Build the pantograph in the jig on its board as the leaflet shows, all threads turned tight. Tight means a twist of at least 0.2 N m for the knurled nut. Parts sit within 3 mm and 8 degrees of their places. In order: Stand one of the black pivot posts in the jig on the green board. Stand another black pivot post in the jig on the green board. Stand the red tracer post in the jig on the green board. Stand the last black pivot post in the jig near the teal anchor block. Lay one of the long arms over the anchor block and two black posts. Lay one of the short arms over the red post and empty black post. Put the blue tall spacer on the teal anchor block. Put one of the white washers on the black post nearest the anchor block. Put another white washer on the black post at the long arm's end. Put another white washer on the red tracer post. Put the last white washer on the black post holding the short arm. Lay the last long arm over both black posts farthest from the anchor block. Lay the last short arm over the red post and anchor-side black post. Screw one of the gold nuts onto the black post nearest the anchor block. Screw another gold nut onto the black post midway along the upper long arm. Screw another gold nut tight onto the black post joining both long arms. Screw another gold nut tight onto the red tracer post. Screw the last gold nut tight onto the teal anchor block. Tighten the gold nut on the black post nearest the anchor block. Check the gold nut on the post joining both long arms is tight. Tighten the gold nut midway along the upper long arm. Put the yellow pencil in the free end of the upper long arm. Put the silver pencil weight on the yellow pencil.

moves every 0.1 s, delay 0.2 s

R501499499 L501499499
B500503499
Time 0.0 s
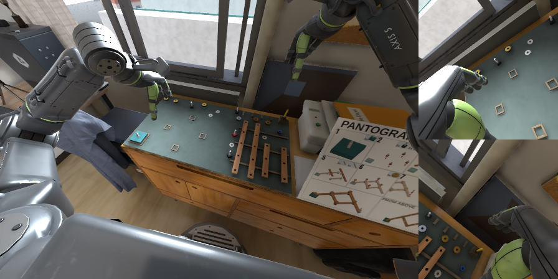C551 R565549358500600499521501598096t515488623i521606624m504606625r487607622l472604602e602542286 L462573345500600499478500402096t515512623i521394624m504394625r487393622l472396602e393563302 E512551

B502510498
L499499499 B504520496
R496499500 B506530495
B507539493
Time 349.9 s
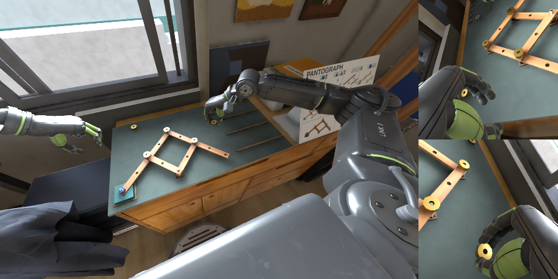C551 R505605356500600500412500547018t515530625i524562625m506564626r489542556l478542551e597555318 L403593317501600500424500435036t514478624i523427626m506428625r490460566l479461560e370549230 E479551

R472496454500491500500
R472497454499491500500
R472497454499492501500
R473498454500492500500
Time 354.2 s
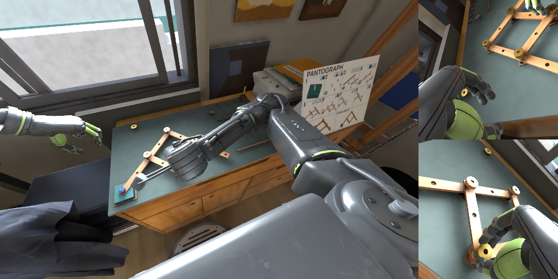C551 R474611306499600500455500589018t514530624i524562625m507564625r490543556l478542551e547567332 L403593317501600500424500435036t514478624i523427626m506428625r490460566l479461560e370549230 E479551

hold
Rt504521493
hold
Rt503516496i499493498m499491497
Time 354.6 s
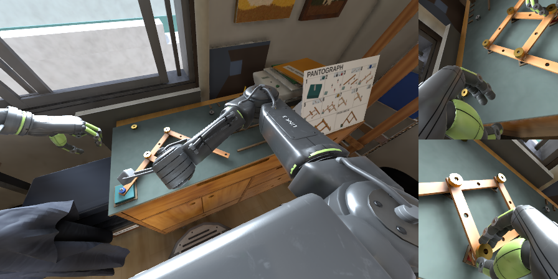C551 R474611306500600500474500597018t514530624i524562625m507564625r490543556l478542551e538561332 L403593317501600500424500435036t514478624i523427626m506428625r490460566l479461560e370549230 E479551

Rt500505499i500497499m500497499
Rt499499500i500501500m500501500
Rt499497500i500503500m500503500
Rt500495500i499505500m500505500
Rt500493500i499508500m500507500r500498503l501498503
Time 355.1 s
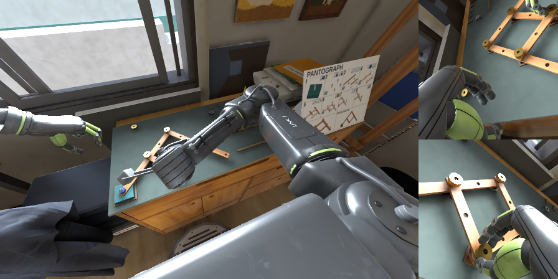C551 R474611306500600500474500597020t514529625i524562626m507565625r490543556l478542551e538561332 L403593317501600500424500435036t514478624i523427626m506428625r490460566l479461560e370549230 E479551

Rt501496500m500505500r501497504l500499503
Ri500503500m500501500r500499505l501498506
Rr500499503l500499504
Rr500500502
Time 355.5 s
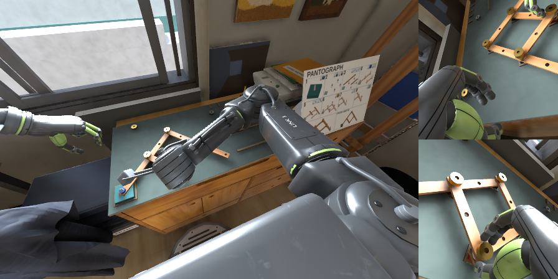C551 R474611306500600500474500596033t514523625i523570626m507572625r490541558l478541553e538562332 L403593317501600500424500435036t514478624i523427626m506428625r490460566l479461560e370549230 E479551

Rr500500502l500500502
Rr500500502
Rr500500502l501500502
Rr500500502
Rr500500502e501508499
Rr500500502l500499501e502520497
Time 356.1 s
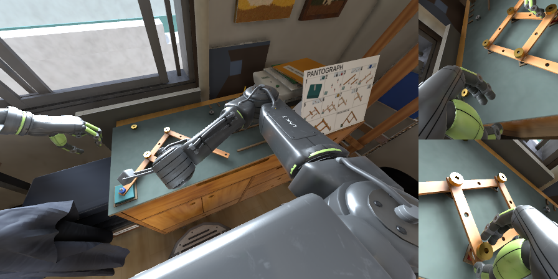C551 R474611306500600500474500596033t515523625i523570626m507571625r490541563l478540558e538562332 L403593317501600500424500435036t514478624i523427626m506428625r490460566l479461560e370549230 E479551

Re503526496
Re501522495
hold
hold
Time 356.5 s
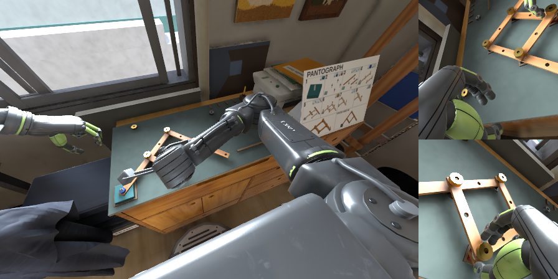C551 R474611306500600500474500596033t515523625i523570626m507571625r490540566l478539559e538569331 L403593317501600500424500435036t514478624i523427626m506428625r490460566l479461560e370549230 E479551

hold
R501499501500477501500e526479508
R501499501500454500500
R503498500500446500500
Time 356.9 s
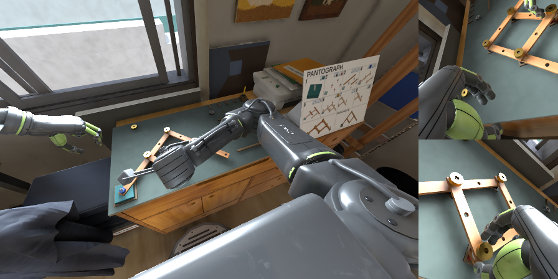C551 R474611306500600500474500596033t515523625i523570626m507571625r490540566l478539560e538571330 L403593317501600500424500435036t514478624i523427626m506428625r490460566l479461560e370549230 E479551

R502498499500446500500
R501498499500449501500
R501499499500453501500
R501499499500456500500
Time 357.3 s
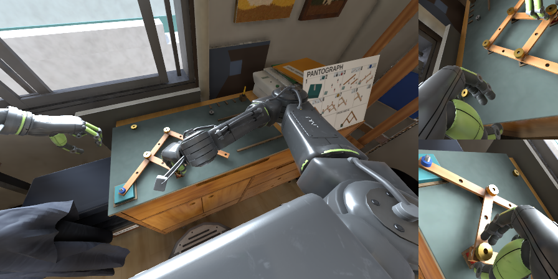C551 R474611307501600500416501554033t515523625i523570626m507571625r490540566l478539560e560562332 L403592317501600500424500435036t514478624i523427626m506428625r490460566l479461560e370549230 E479551

R501498499500459500500
R501498499499460501500
R501498500499460501500
R501499500500460501500e487499503
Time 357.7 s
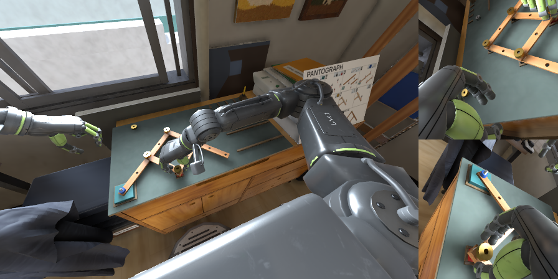C551 R474611306501600501400502491033t515523625i523570626m507571625r490540566l478539560e569557331 L403593317501600500424500435036t514478624i523427626m506428625r490460566l479461560e370549230 E479551

R501499499500457500500
R501499499500453500500
R501499498500449500500
R501499499500446500500e454504502
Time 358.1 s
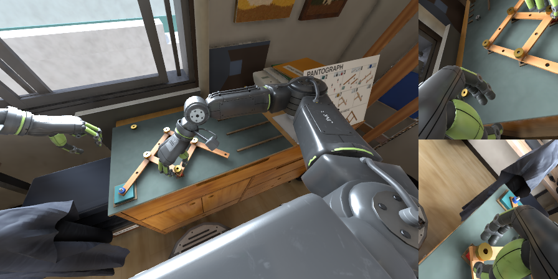C551 R474611307500600501424501435033t515523625i523570626m507571625r490540566l478539560e564556332 L403592317501600500424500435036t514478624i523427626m506428625r490460566l479461560e370549230 E479551

R501499499500444500500
R502499499501444499500
R502499499501457499500e461496495
R501499500500479500500
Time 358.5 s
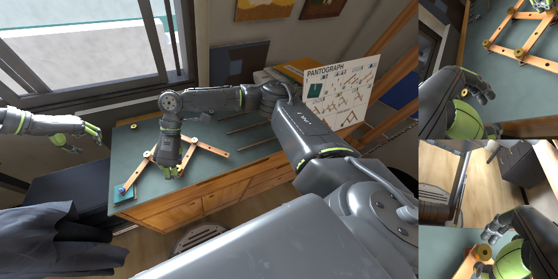C551 R474610306500600500493500400033t515523625i523570626m507571625r490540566l478539560e546559333 L403592317501600500424500435036t514478624i523427626m506428625r490460566l479461560e370549230 E479551

hold
hold
hold
hold
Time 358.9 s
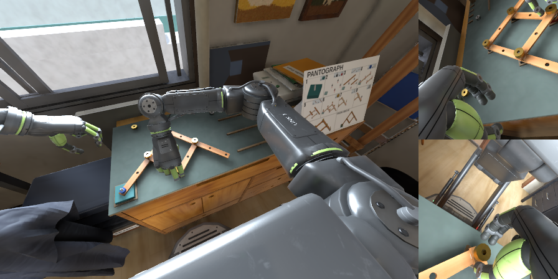C551 R474611306500600499532500405033t515523625i523570626m507571625r490540566l478539560e536559332 L403593317501600500424500435036t514478624i523427626m506428625r490460566l479461560e370549230 E479551

R501500499t500506500i500494500m499495500
R501500499501501500500
R502500500t500506500i500494500m500495500
R502500500500501500500t500501500i500494500m500495500
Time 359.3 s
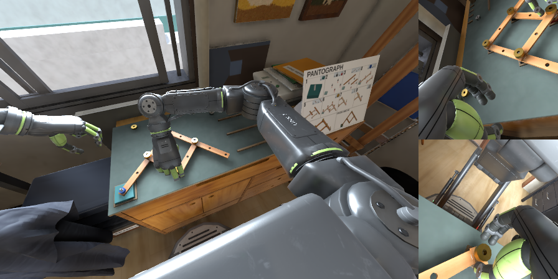C551 R474611306500600500532500405031t515524625i523569626m507570625r490540566l478539560e536559332 L403593317501600500424500435036t514478624i523427626m506428625r490460566l479461560e370549230 E479551

R501500499500501500500i500494500m500495500
R501499499500502500500i500498500m500495500
Rt501510498i500497499m500498499r500500499
R501499500500502500500t502519495i499495498m500496498r500500497l501501498
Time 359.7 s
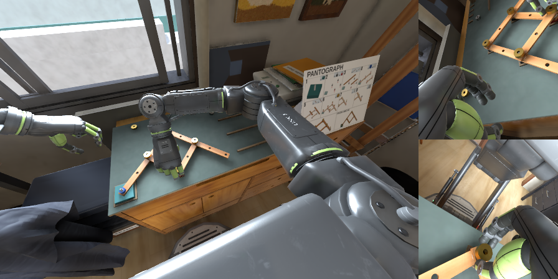C551 R474611306500600500530500405022t514526625i524562626m506563626r490540566l478539560e536559332 L403593317501600500424500435036t514478624i523427626m506428625r490460566l479461560e370549230 E479551

R501499500500507500500t503525492i499491497m499493496
R501499499500514500500t502522493m499491496r500500497l501501497
R501499499500523500500i498489496m499489495r500500497
R501499499500530501500l500500498e527500503
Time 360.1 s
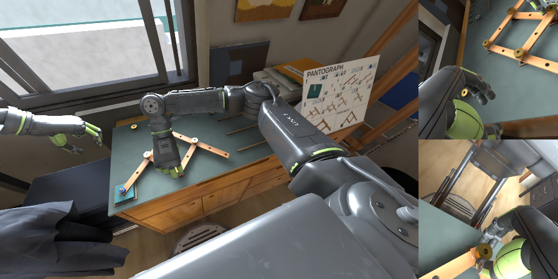C551 R474611307500600500524500403018t515530624i524562626m506564626r490541564l479539558e537559332 L403593317501600500424500435036t514478624i523427626m506428625r490460566l479461560e370549230 E479551

R501499499500533501500r500500497l500500498
R501499499500534501500t503518494i498491497m500491496l500500498
R501499499500533501500t503515496i499493498m501492497r500501497l500501498
R501499499500533500500l500501498e528496499
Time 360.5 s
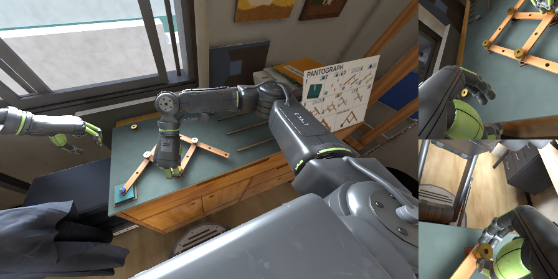C551 R474611306500600500483501401018t514530624i524561625m505564625r490540561l479540555e548560333 L403593317501600500424500435036t514478624i523427626m506428625r490460566l479461560e370549230 E479551

R501499499500533500500m500492497r500501497l500501498
R501499500500533501500l500501498
R501499500500533501500e523488498
R501499499500534501500t503516496r499501499l500501499
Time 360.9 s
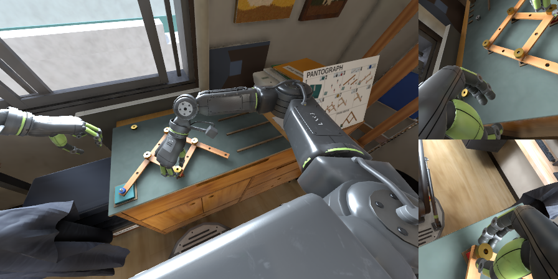C551 R474611306501600501438501422018t514529624i524561625m507564625r490541558l478541553e560559333 L403593317501600500424500435036t514478624i523427626m506428625r490460566l479461560e370549230 E479551

R501499499500534500500
R501499499499534500500
R501499500500534500500
R501499499500533500500
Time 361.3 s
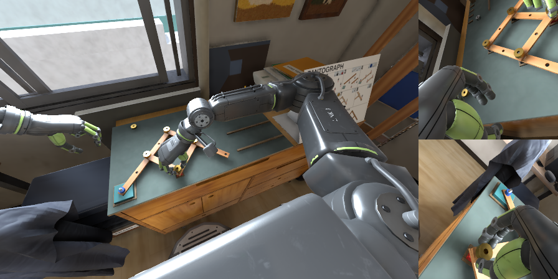C551 R474610306500600501408501461018t514529625i524561625m506564625r490542556l478542551e568552332 L403592317501600500424500435036t514478624i523427626m506428625r490460566l479461560e370549230 E479551

R500499499500533501500t504516496i498492498r500501500
R500499500500534501500t504517495i498492497
R500499500500535501500t504519494i498491497m500491496
R500499500500534500500t504521493i498489496m500490496
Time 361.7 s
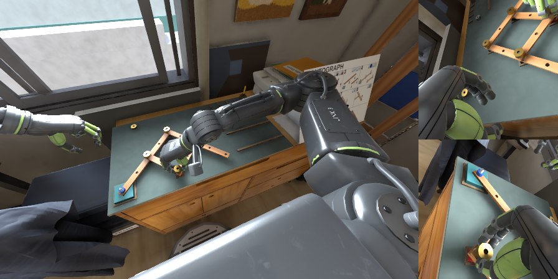C551 R474610306501600500400501510018t514529625i524561626m506564625r490542556l478542551e568553332 L403592317501600500424500435036t514478624i523427626m506428625r490460566l479461560e370549230 E479551

R500499500500534500500m500489496
R501499500500534500500t504521493
R501499500500534500500
R501499500500534500500
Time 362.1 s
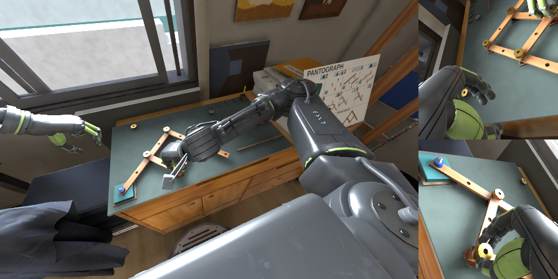C551 R473610307500600500418500558018t515530625i524561625m507564625r490543556l478542551e559558333 L403592317501600500424500435036t514478624i523427626m506428625r490460566l479461560e370549230 E479551

R501499499500533500500e462501498
R501499499500531499500e462485498
R501499500501520499500
hold
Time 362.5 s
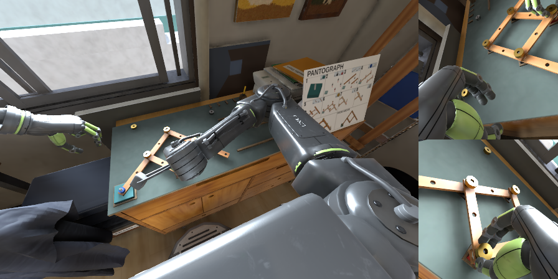C551 R474611307499600500456500590018t515530625i525561625m507563625r490543556l478542551e544561333 L403592317501600500424500435036t514478624i523427626m506428625r490460566l479461560e370549230 E479551

hold
hold
hold
hold
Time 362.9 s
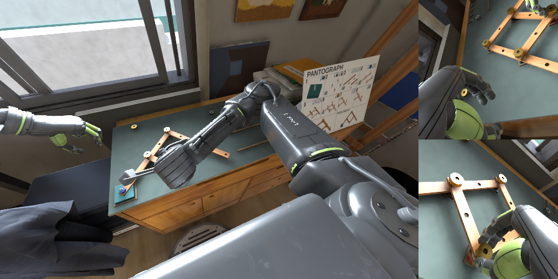C551 R474611307500600501472500596018t515530625i525561625m507563625r490543556l478542551e538559332 L403593317501600500424500435036t514478624i523427626m506428625r490460566l479461560e370549230 E479551

R501498499500499500500t502514496i498493498m499493497e500492501
R501498500500497500500t500503499i500498499m500498499e503488502
R501498500500497500500t500498500i500502500m500501500e503487502
R501498499500493500500t500497500i500504500m500504500e506488502
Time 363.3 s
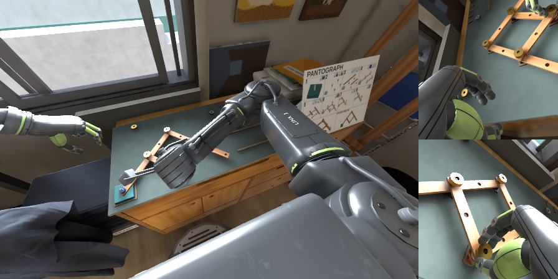C551 R474611307500600500472500596018t515530625i524561626m507563625r490543556l478542551e538557332 L403592317501600500424500435036t514478624i523427626m506428625r490460566l479461560e370549230 E479551

R501499499500475500500t500495500i500508500m500507500r500500501l500500501
R501499499500457500500t500494500i500508500m500507500r500498503l501498503
R502499499500447500500t500497500i499505500m500503500r500498506l501497504
R502499499500446500500r500499504l500499504
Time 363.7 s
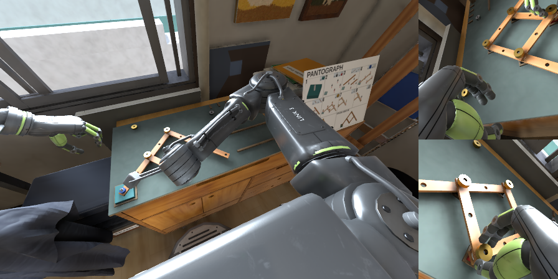C551 R474611307501600500455500589026t515526625i524566626m506567626r490543556l478542551e543553333 L403593317501600500424500435036t514478624i523427626m506428625r490460566l479461560e370549230 E479551

R502499499500450500500r500500503l500500502
R501499499499455500500r500500502l500500502
R501499500499460500500r500500502
R501499500500465501500r500500502l500500502
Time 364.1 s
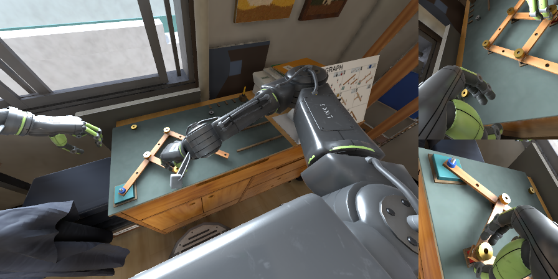C551 R473611306501600501405501532033t515523625i524571626m507571626r490541561l478540556e563548333 L403593317501600500424500435036t514478624i523427626m506428625r490460566l479461560e370549230 E479551

R501499500500467501500r500500502l501500502
R501499500500467500500r500500502e495504501
R500498500500467500500e495518503
R501499499499466500500r500499501l500499501
